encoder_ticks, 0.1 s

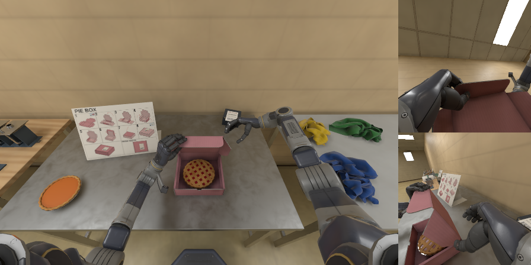R joints 28 63 -42 31 100 -88 -42, 596 -165 206, -38 60 -70, 72 67 18, 60, tips 15 9 125, 21 84 125, 4 84 125, -12 85 122, -27 87 109. L joints 39 15 -48 65 156 -74 -138, 515 64 255, 63 -77 11, 16 -1 -99, 0, tips 20 -47 120, 19 -59 127, 3 -57 127, -13 -55 124, -30 -53 110. Torso joints 650. Base. Head 0 45. Camera 109 -1 714, 71 0 -71, 0 -100 0
2362,2763,1571,2397,3183,1046,1574,60,15,9,125,21,84,125,4,84,125,-12,85,122,-27,87,109,2488,2222,1502,2785,3821,1205,479,0,20,-47,120,19,-59,127,3,-57,127,-13,-55,124,-30,-53,110,650,0,0,2048,2048,2560

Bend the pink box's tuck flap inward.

2357,2768,1572,2387,3184,1046,1572,61,15,9,125,21,85,125,4,84,125,-12,85,122,-27,87,109,2473,2239,1503,2750,3831,1203,473,0,18,-61,114,20,-39,119,4,-45,121,-11,-45,120,-28,-51,109,648,0,0,2048,2049,2560
